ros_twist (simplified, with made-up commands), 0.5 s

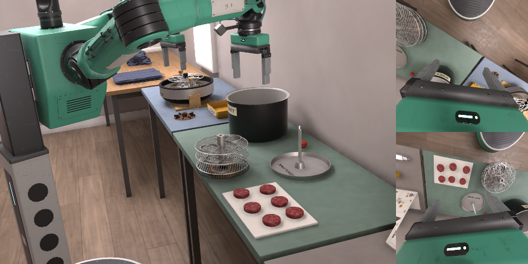R 408 -562 391, 0 0 -100, 0 100 0, 110. L 501 -20 345, 0 0 -100, 0 100 0, 110. Base. Camera -414 -1463 677, 54 77 -34, 80 -59 -8

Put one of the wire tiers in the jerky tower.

right_twist: {linear: {x: -0.002, y: 0.002, z: 0.001}, angular: {x: 0.00, y: 0.00, z: 0.00}}
right_gripper: {position: 0.110}
left_twist: {linear: {x: -0.002, y: 0.002, z: 0.001}, angular: {x: 0.00, y: 0.00, z: 0.00}}
left_gripper: {position: 0.110}
cmd_vel: {linear: {x: 0.076, y: -0.017}, angular: {z: -0.178}}
